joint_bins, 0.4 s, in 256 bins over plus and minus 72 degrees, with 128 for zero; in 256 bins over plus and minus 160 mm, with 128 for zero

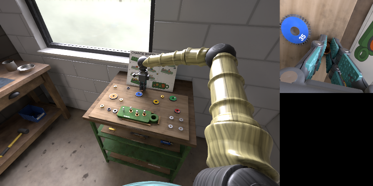R joints 107 52 52 81 106 68 -22, 835 -472 40, 0 0 -100, 70 -71 0, 11. Torso joints 676. Base. Head -29 40. Camera 125 -43 674, 67 -38 -64, -49 -87 0

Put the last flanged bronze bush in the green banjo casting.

134 129 129 130 129 133 129 0 128 128 128 128 128 128
